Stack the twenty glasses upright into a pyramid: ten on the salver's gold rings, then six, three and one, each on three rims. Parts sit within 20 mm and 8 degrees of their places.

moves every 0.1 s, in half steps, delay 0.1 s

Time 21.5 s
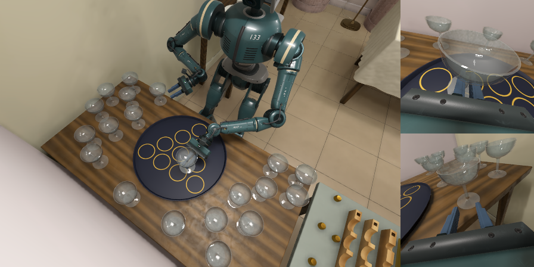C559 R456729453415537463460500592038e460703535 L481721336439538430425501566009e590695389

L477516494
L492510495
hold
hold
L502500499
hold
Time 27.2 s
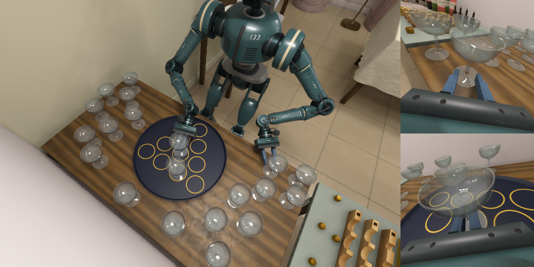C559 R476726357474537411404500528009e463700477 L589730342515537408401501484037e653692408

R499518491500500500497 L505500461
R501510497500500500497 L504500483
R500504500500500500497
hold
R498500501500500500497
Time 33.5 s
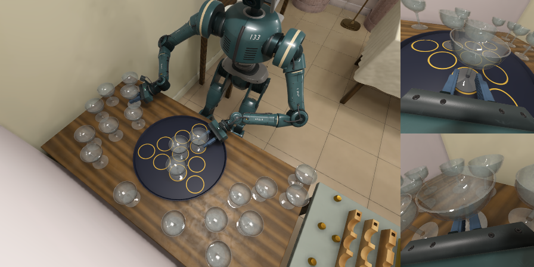C559 R403724434412537471469500595009e449694525 L504728372420537453449500586037e623701396

R593480463500462500500 L553482439500488500500
R591486457500460500500 L545474433500488500500
R590490451498460501500 L539464432500488500500
R588494445498460501500 L536458431500490500500
R588494441500460500500 L534458431500490500500
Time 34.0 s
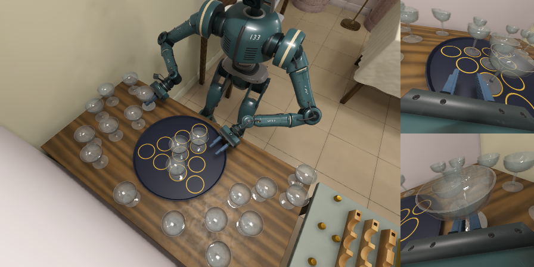C559 R428719424427537442438500578009e448693528 L518722357426538445440500580037e634693393

R585496440500460500500 L532458432500488500500
R587498439500462500500 L532458432500488500500
R587500439500462500500 L532456432500490500500
R586500437500460500500 L532456432500490500500
R586502437500460500500 L531456434500490500500
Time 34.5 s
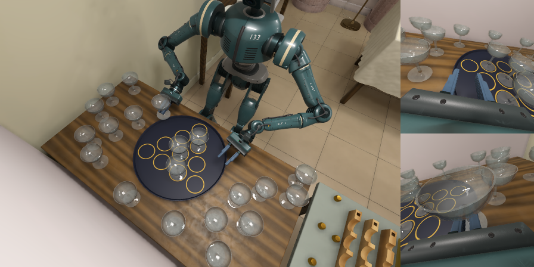C559 R451718408452537420414500551009e449696521 L527711338431538438433500574037e638682388

R587506436500460500500 L531454434498490501500
R586510437500462500500 L531456434498490501500
R570514443500470500500 L527462447500492500500
R551518450500478500500 L523472459
R527518468499488498500 L516482473500498500500
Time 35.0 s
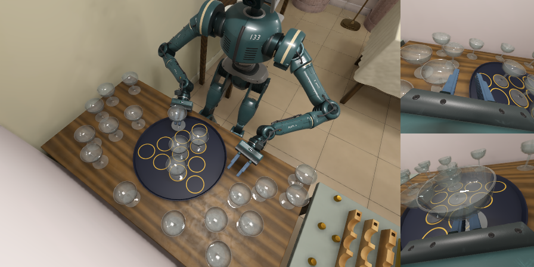C559 R473720391482537409402500520009e450698509 L535700321437537432427500568037e640674385

R511514483 L508492487
R501508494500498500500 L504498495
L502500499
hold
hold
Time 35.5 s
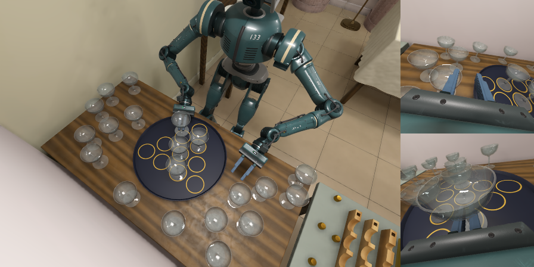C559 R477723386488537408401500513009e451699505 L537697318437537432426500568037e641672384

R503510486
R504520473502502499500 L500500500
R505524471
R503522479
R501518487
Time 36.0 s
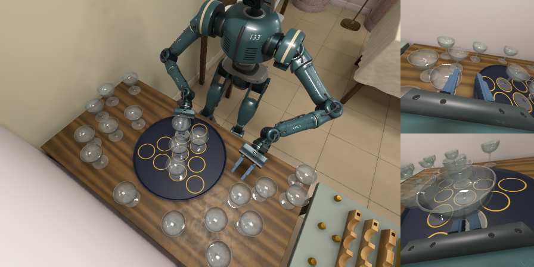C559 R478727382487538408401500514009e454701501 L537697318437537432426500568037e641672384

R501512494
hold
R500502500
hold
hold
R500502500500500500528
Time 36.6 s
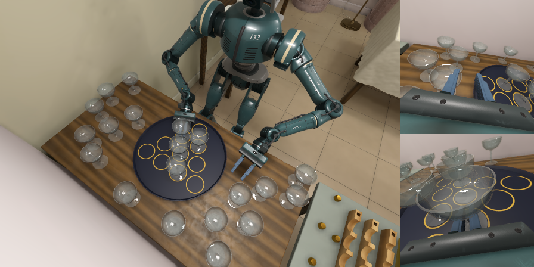C559 R478730380487537408401500514009e455702499 L537697318437537432426500568037e641672384

hold
R500500500
hold
hold
hold
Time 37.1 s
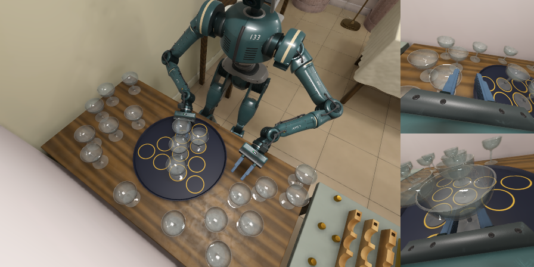C559 R478730380487538408401500514037e455703499 L537697318437537432426500568037e641672384

R502498511
R503494527
R497492547498500501500
R485492565498502501500
R459488565500506500500
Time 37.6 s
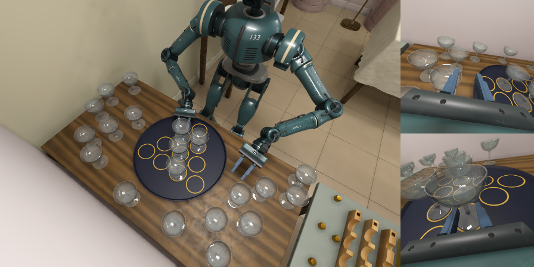C559 R478729387487537408401500514037e454702504 L537697318437537432426500568037e641672384

R430478550500512500500
R410464530500514500500
R406452513500514500500
R407438501500514500500
R413436494500516500500
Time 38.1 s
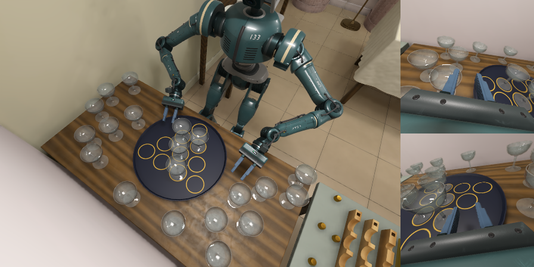C559 R457720397477537410403500525037e446693517 L537697318437537432426500568037e641672384

R412434493500516500500
R409438492500514500500
R406442494500512500500
R401450498500512500500
R407460501500512500500
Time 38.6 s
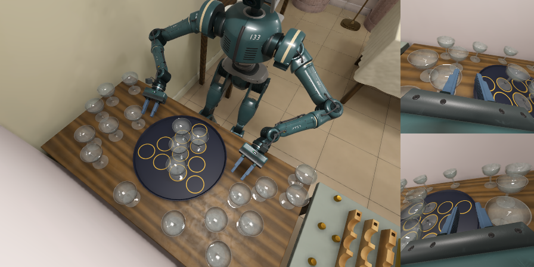C559 R432703395465537414407500537037e439681517 L537697318437537432426500568037e641672384

R423470502500510500500
R447478503
R469486504
R485494503
hold
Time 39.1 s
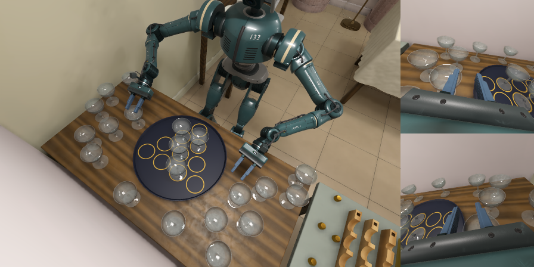C559 R417697396461537416409500542037e436674517 L537697318437537432426500568037e641672384

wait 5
R502502499
hold
R500500500
hold
hold
B508501500
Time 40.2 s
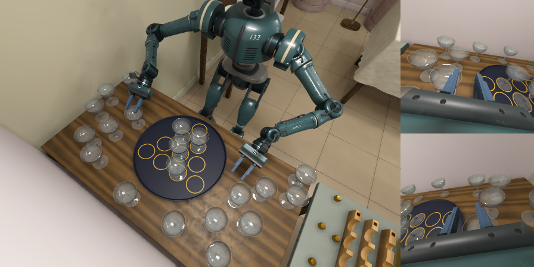C559 R417697396461537416409500542037e436674517 L537697318437537432426500568037e641672384

B521503500
B536506500
B548508500
B555509500
B558509500
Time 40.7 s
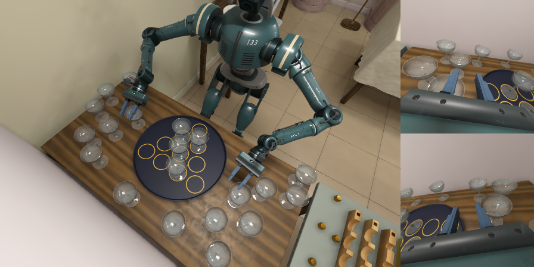C559 R411697384461537416409500542037e430673505 L532697305437537432426500568037e635672372

B556509500
B549508500
B538507500
B525504500
B511502500
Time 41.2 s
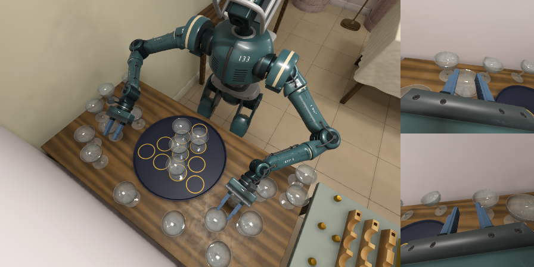C559 R400697357461537416409500542037e419673479 L520697279437538432426500568037e624672346

hold
hold
hold
hold
hold
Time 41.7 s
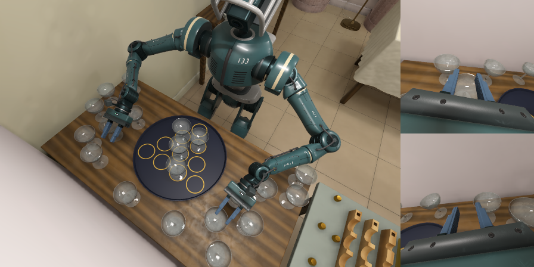C559 R399697355461537416409500542037e418673477 L519697277437537432426500568037e623672344

hold
R511510488 L485506507
R524522475 L468514516500498500500
R540536462500498500500 L447518529
R553544454 L432518539500496500500
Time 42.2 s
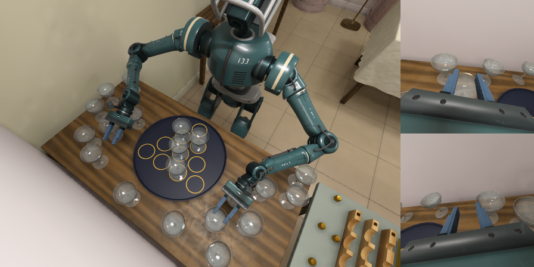C559 R401699353461537416409500542037e419676474 L516698279438537431426500567037e621674343

R565552446500498500500 L420520549500494500500
R571558440500496500500 L417530552500492500500
R571560437 L426552543500490500500
R571562437500496500500 L435572532500488500500
R565562434500494500500 L450590515500488500500
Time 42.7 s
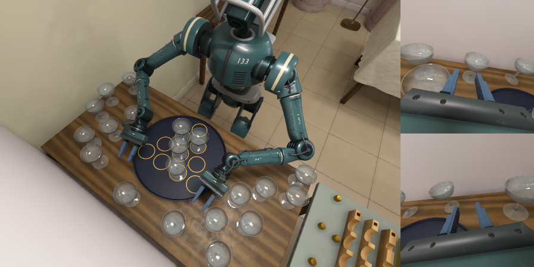C559 R418713338463537415408500540037e426689459 L496706290442537428422500563037e603686343

R557560430500494500500 L461594502498490501500
R536550434500494500500 L469580485500492500500
R512536445500494500500 L472554475
R497520462 L480526477
R495506477 L490510485
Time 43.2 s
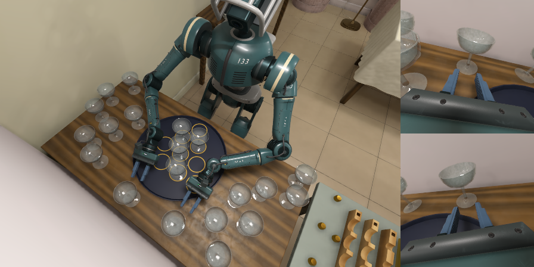C559 R430728321468537413406500535037e438696442 L486727289448537423417500556037e587697349

R496500491 L496502493
hold
L500500500
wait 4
R498500501
hold
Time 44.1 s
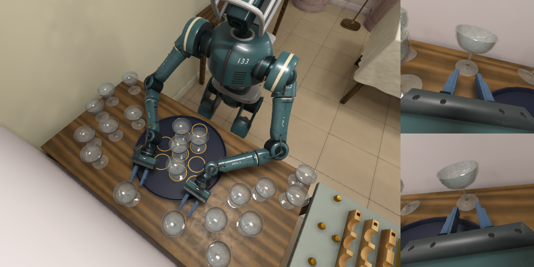C559 R429729318468537413406500534037e439696439 L484729287448537423417500556037e585697349

hold
hold
L480506470
L460512442
R500500500 L451510432
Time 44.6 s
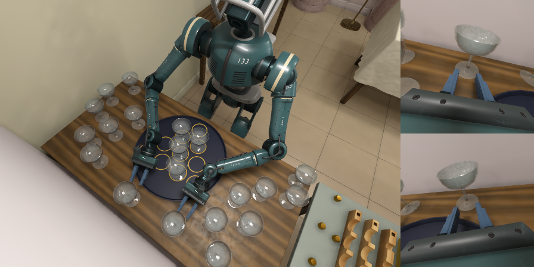C559 R429728318468537413406500534037e439696440 L482729283448537423417500556037e583697348

L456508436
L468502454
L482500476
hold
hold
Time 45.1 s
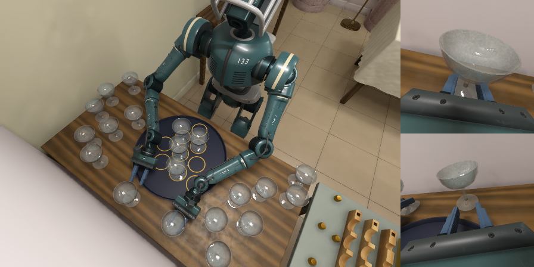C559 R429728318468537413406500534037e439696440 L473731271448537423417500556037e566692348

hold
hold
hold
L500500500500500500470
hold
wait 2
